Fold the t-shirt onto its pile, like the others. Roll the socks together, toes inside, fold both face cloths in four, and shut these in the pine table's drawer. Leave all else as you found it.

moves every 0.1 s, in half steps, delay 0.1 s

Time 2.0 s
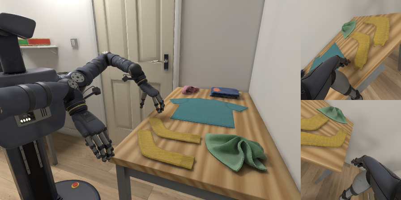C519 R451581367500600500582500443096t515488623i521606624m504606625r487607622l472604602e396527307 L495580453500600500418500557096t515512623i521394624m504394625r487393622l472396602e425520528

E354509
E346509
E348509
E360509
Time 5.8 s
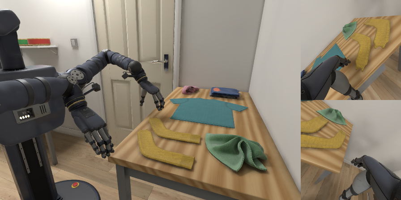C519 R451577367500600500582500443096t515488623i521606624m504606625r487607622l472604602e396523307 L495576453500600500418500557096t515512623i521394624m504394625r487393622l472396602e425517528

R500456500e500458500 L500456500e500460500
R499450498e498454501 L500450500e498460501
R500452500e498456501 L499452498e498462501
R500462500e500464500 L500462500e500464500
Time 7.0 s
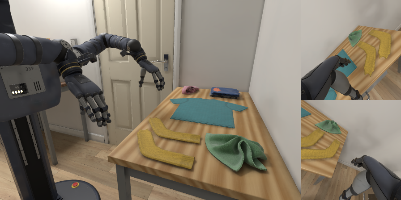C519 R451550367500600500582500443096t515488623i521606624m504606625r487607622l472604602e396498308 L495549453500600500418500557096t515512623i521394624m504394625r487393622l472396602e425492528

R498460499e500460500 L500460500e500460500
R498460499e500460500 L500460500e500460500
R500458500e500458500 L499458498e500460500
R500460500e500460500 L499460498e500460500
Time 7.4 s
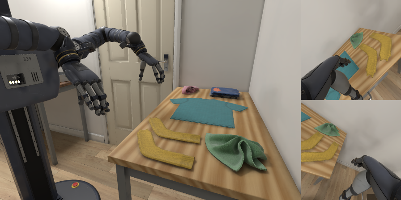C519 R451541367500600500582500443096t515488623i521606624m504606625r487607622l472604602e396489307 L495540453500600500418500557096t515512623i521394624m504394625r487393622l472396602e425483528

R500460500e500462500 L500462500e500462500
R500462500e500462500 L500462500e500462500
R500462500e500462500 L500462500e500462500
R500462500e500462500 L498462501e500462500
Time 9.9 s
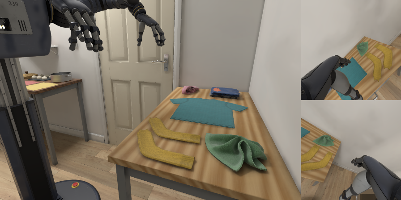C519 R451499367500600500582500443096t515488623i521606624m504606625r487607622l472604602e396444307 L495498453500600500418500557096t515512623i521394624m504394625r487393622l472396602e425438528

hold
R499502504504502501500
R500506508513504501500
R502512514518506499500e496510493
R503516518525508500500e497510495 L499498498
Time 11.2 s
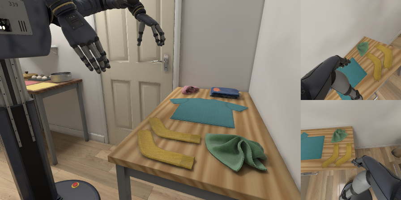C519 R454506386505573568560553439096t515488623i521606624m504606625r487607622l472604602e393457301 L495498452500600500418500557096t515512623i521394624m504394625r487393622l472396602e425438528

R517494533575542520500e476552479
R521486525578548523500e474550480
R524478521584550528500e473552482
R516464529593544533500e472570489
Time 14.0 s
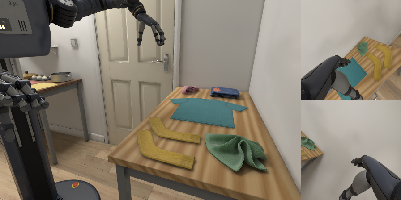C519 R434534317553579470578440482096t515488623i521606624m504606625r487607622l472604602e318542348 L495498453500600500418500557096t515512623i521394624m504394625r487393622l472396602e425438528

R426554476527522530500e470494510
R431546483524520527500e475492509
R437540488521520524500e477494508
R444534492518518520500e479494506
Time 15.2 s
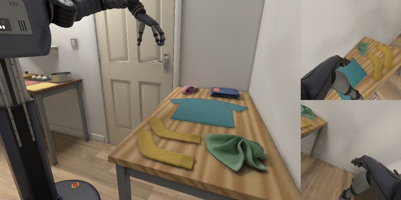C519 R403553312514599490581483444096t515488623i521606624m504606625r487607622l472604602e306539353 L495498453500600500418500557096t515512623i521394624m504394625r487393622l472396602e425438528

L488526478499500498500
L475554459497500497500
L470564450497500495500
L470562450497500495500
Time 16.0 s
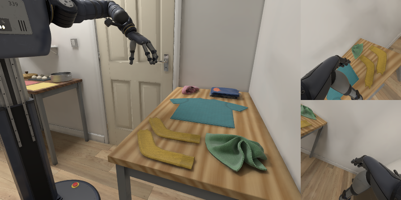C519 R403553312514599490581483444096t515488623i521606624m504606625r487607622l472604602e306539353 L485519436506600496418507556096t515512623i521394624m504394625r487393622l472396602e437448526

L473560451497500495500
L473560451497500495500
L470560450497500495500
L470560450497500495500
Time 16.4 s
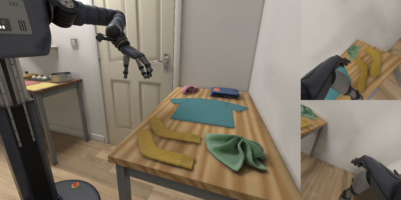C519 R403553312514599490581483444096t515488623i521606624m504606625r487607622l472604602e306539353 L479533424509599494418511556096t515512623i521394624m504394625r487393622l472396602e448462520

L472562449497500495500
L473562451
L471562452498500494500
L471558454497500495500
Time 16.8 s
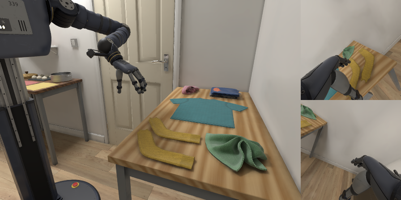C519 R403553312514599490581483444096t515488623i521606624m504606625r487607622l472604602e306539353 L473546413512599492418515556096t515512623i521394624m504394625r487393622l472396602e456481511

L482536472
hold
hold
hold
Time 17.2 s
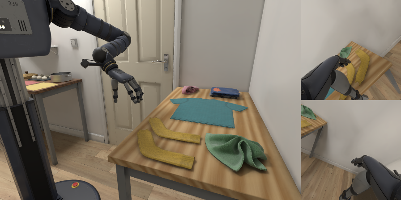C519 R403553311514599490581483444096t515488623i521606624m504606625r487607622l472604602e306539353 L470553408514599490419517556096t515512623i521394624m504394625r487393622l472396602e457492505

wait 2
E506501
E520503
E543505
E570508
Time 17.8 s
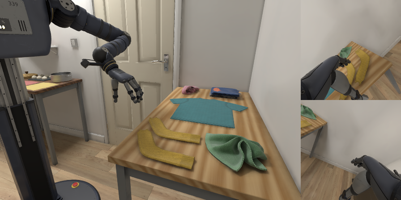C519 R403553312514599490581483444096t515488623i521606624m504606625r487607622l472604602e306539353 L470553408514599490419517556096t515512623i521394624m504394625r487393622l472396602e457492505

E597512
E621515
E641517
L498500500 E656519
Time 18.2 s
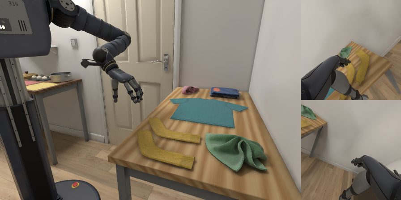C519 R403553312514599490581483444096t515488623i521606624m504606625r487607622l472604602e306539353 L470553408514599490419517556096t515512623i521394624m504394625r487393622l472396602e457492505

E667520
E673521
E673521
E667520
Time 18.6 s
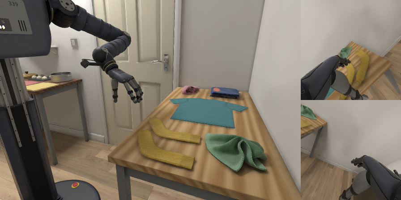C519 R403553312514599490581483444096t515488623i521606624m504606625r487607622l472604602e306539353 L470553408514599490419517556096t515512623i521394624m504394625r487393622l472396602e457492505

E656518
E640516
E619514
E595512
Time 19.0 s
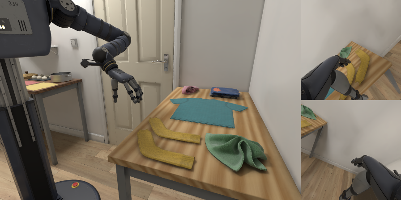C519 R403553312514599490581483444096t515488623i521606624m504606625r487607622l472604602e306539353 L470553408514599490419517556096t515512623i521394624m504394625r487393622l472396602e457492505

E567508
E539505
hold
hold
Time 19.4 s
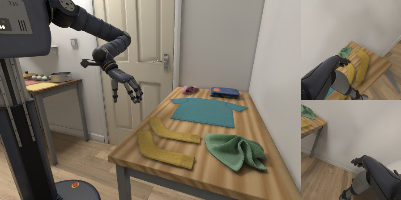C519 R403553312514599490581483444096t515488623i521606624m504606625r487607622l472604602e306539353 L470553408514599490419517556096t515512623i521394624m504394625r487393622l472396602e457492505

hold
hold
hold
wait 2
Le492508504
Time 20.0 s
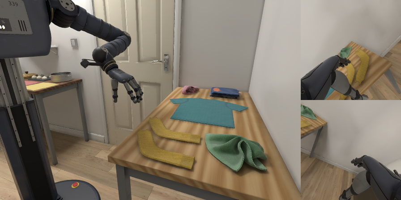C519 R403553312514599490581483444096t515488623i521606624m504606625r487607622l472604602e306539353 L470553408514599490419517556096t515512623i521394624m504394625r487393622l472396602e457492505

Le480522508
L500500500e472532511
Le469536510
Le465538508
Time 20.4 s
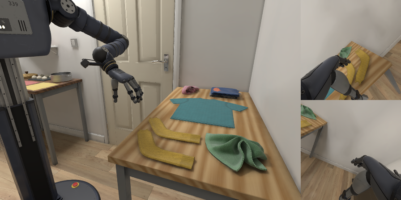C519 R403553312514599490581483444096t515488623i521606624m504606625r487607622l472604602e306539353 L470553408514599490419517556096t515512623i521394624m504394625r487393622l472396602e453496507

Le461542507
Le456544505
Le450548503
Le445552499
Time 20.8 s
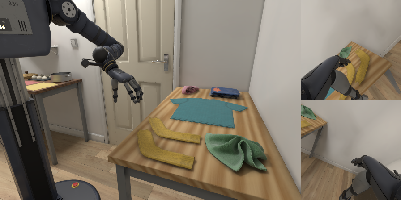C519 R403552312514599490581483444096t515488623i521606624m504606625r487607622l472604602e306539353 L470552408514599490419517556096t515512623i521394624m504394625r487393622l472396602e445505508

Le442554495
Le436556489
Le432558483
Le428556475
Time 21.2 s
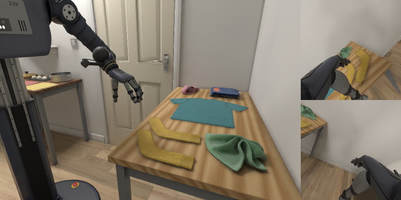C519 R403553312514599490581483444096t515488623i521606624m504606625r487607622l472604602e306539353 L470553408514599490419517556096t515512623i521394624m504394625r487393622l472396602e432517507

Le425556468
Le423554461
Le423550454
Le424546446
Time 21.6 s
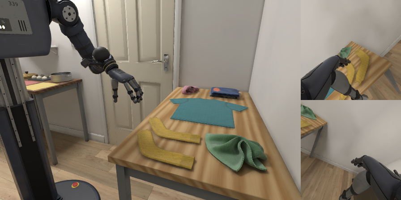C519 R403553312514599490581483444096t515488623i521606624m504606625r487607622l472604602e306539353 L470552408514599490419517556096t515512623i521394624m504394625r487393622l472396602e416529500

Le424542440
L500500500e440530448
Le471514474
hold
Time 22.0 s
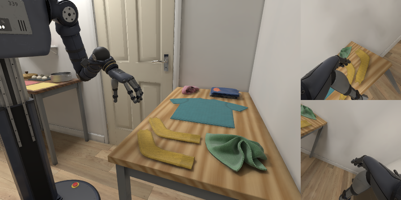C519 R403553311514599490581483444096t515488623i521606624m504606625r487607622l472604602e306539353 L470553408514599490419517556096t515512623i521394624m504394625r487393622l472396602e400537489

hold
hold
hold
B500500498
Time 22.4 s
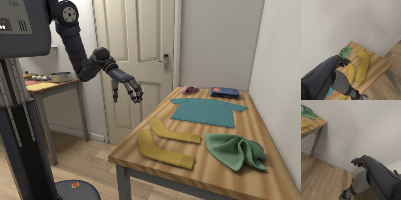C519 R403553312514599490581483444096t515488623i521606624m504606625r487607622l472604602e306539353 L470553408514599490419517556096t515512623i521394624m504394625r487393622l472396602e400538488

B500500493
B500500487
B500500480
B500500474
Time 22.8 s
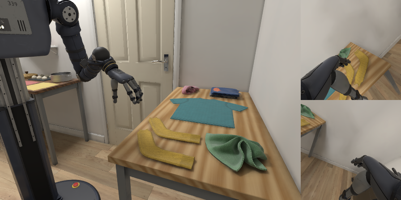C519 R401553310514599490580483442096t515488623i521606624m504606625r487607622l472604602e305539354 L470553405514599490420517558096t515512623i521394624m504394625r487393622l472396602e401538487

R498500499 B500500469
L501500498 B500500464
B500500458
B500500452
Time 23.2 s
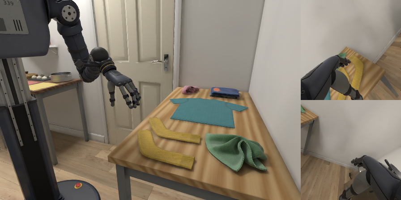C519 R389553306513599489574483434096t515488623i521606624m504606625r487607622l472604602e299539358 L468553393513598488426517566096t515512623i521394624m504394625r487393622l472396602e407538482

R498500500 L498500500 B500500447
B500500443
B500500439
B500500435
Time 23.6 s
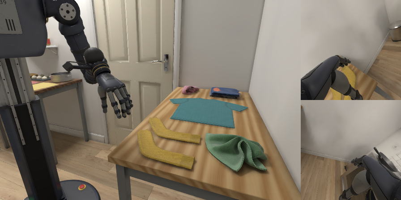C519 R370553302511599487562483423096t515488623i521606624m504606625r487607622l472604602e290539368 L462553375511599486438517577096t515512623i521394624m504394625r487393622l472396602e417538473

B500500431
L500500498 B500500427
B500500424
B500500422
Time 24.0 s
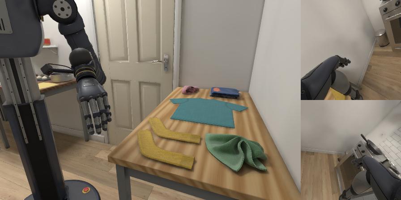C519 R345553301508599485544483412096t515488623i521606624m504606625r487607622l472604602e281539382 L450553352507599484456517588096t515512623i521394624m504394625r487393622l472396602e427538458

B500500420
R498500500 B500500418
B500500417
B500500416
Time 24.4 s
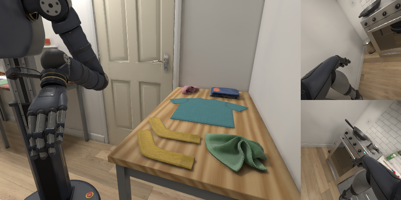C519 R316553306504599483520483404096t515488623i521606624m504606625r487607622l472604602e275539401 L431553330503599483479517596096t515512623i521394624m504394625r487393622l472396602e435538438

B500500416
B500500416
B500500416
B500500417
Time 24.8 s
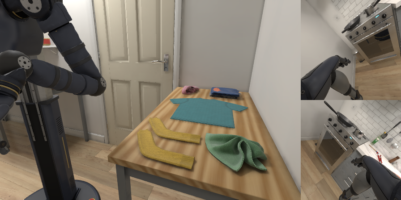C519 R289553319499599483495483402096t515488623i521606624m504606625r487607622l472604602e273539421 L406553313499599483505517598096t515512623i521394624m504394625r487393622l472396602e437538417

B500500419
B500500421
B500500423
B500500425
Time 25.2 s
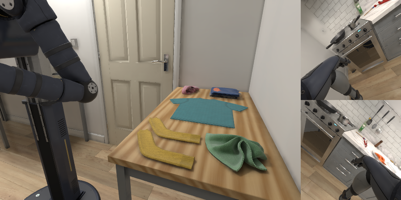C519 R267553338495599484471483406096t515488623i521606624m504606625r487607622l472604602e277539441 L379553303495599484529517594096t515512623i521394624m504394625r487393622l472396602e435538396

B500500428
B500500432
R501500498 B500500437
L502500501 B500500441
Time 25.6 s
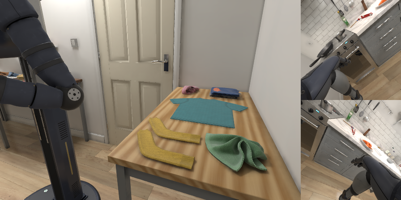C519 R252553359492599485451483414096t515488623i521606624m504606625r487607622l472604602e284539458 L354553300491599485548517586096t515512623i521394624m504394625r487393622l472396602e428538378

B500500445
B500500450
B500500455
B500500461
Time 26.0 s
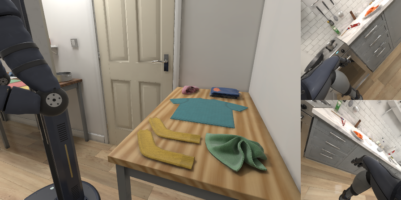C519 R244553376489599487438483423096t515488623i521606624m504606625r487607622l472604602e292539469 L335553302489599487562517577096t515512623i521394624m504394625r487393622l472396602e421538366

B500500466
B500500472
B500500477
R500498498 L502500500 B500500484
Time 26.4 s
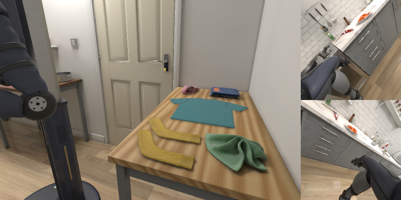C519 R240553387488599488431483430096t515488623i521606624m504606625r487607622l472604602e298539475 L324553304488599488569517570096t515512623i521394624m504394625r487393622l472396602e415538359

L502500498 B500500490
R500500498
B496500499
B489500500
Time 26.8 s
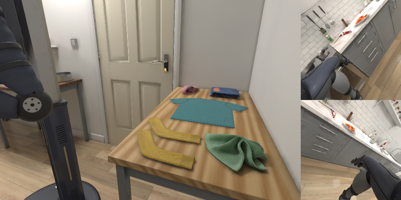C519 R240553390488599488429483432096t515488623i521606624m504606625r487607622l472604602e299539476 L321553305488599488571517568096t515512623i521394624m504394625r487393622l472396602e413538357

B481500500
B473500500
B465500500
R504498503 B458500500
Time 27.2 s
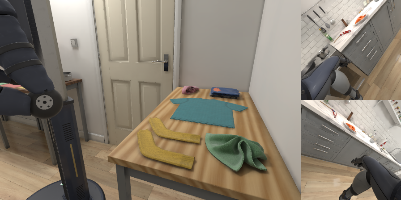C519 R246553396488599488429483432096t515488623i521606624m504606625r487607622l472604602e305539482 L327553311488599488571517568096t515512623i521394624m504394625r487393622l472396602e418538363

B452500500
B447500500
B442500500
B437500500
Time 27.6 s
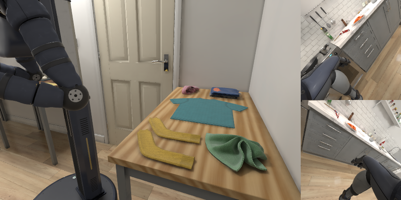C519 R262553411488599488429483432096t515488623i521606624m504606625r487607622l472604602e320539496 L343553326488599488571517568096t515512623i521394624m504394625r487393622l472396602e433538377

L502498502 B434500500
B432500500
B431500500
B430500500
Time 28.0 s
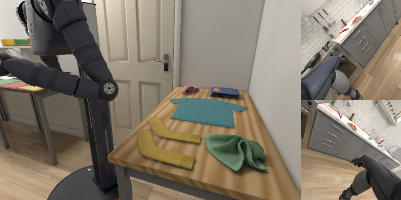C519 R284553432488599488429483432096t515488623i521606624m504606625r487607622l472604602e341539516 L365553347487599488571517568096t515512623i521394624m504394625r487393622l472396602e454538397

B431500500
B433500499
B436500499
B439500500
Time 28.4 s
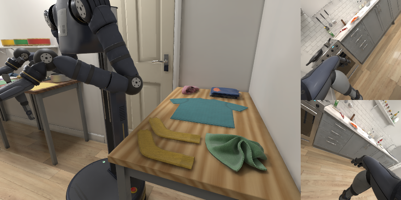C519 R306552453488599488429483432096t515488623i521606624m504606625r487607622l472604602e363539537 L387552368487598488571517568096t515512623i521394624m504394625r487393622l472396602e476538418

B443500500
B449500500
B455500500
B462500500
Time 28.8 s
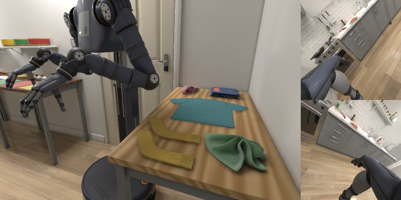C519 R323552470487598488429483432096t515488623i521606624m504606625r487607622l472604602e381539555 L404552385487598488571517568096t515512623i521394624m504394625r487393622l472396602e494538435

B469500500
B476500500
B484500500
B493500500
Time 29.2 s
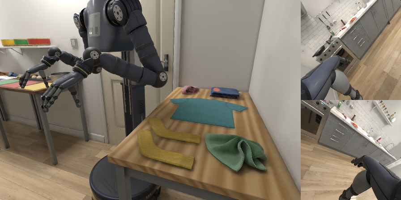C519 R332552479487598488429483432096t515488623i521606624m504606625r487607622l472604602e392539565 L413552394487598488571517568096t515512623i521394624m504394625r487393622l472396602e505538445

B499500502
B500500506
B500500512
B500500518
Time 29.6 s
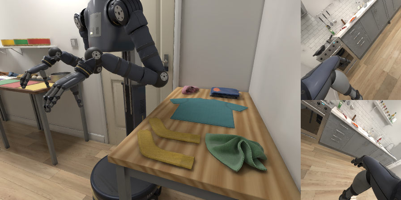C519 R333553478488599488430483431096t515488623i521606624m504606625r487607622l472604602e393539565 L415553394488599488570517569096t515512623i521394624m504394625r487393622l472396602e506538447

B500500523
L502500500 B500500528
B500500533
R500500498 B500500539
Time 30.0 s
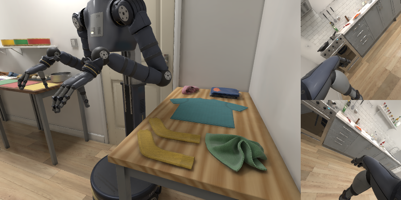C519 R336553469489599487435483426096t515488623i521606624m504606625r487607622l472604602e389539562 L424553392489599487565517574096t515512623i521394624m504394625r487393622l472396602e510538451

B500500544
L502500501 B500500548
B500500552
B500500556
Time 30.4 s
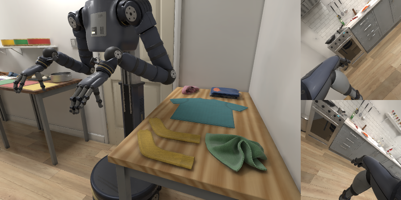C519 R342552454491599486446483418096t515488623i521606624m504606625r487607622l472604602e382539553 L440553390490599486554517582096t515512623i521394624m504394625r487393622l472396602e517538460

B500500561
R501500498 B500500565
L503500499 B500500568
B500500571
